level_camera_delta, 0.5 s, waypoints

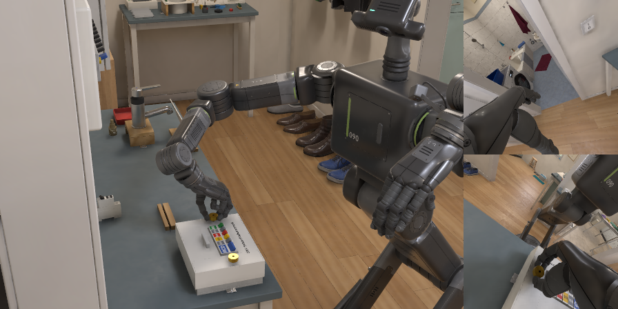R -45 899 1417, 0 100 1, 96 0 28, 17, tips 14 31 124, 24 62 125, 6 62 125, -10 43 56, -22 42 51. L 289 544 864, 0 100 1, 85 0 52, 96, tips 15 12 123, 21 -106 124, 4 -106 125, -13 -107 122, -28 -104 102. Base. Camera 991, 0 45 89, 100 -1 0

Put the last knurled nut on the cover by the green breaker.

R500501500499547500485t502517495i498490497m500493498r500500500l501499501 L500500500 B500500500
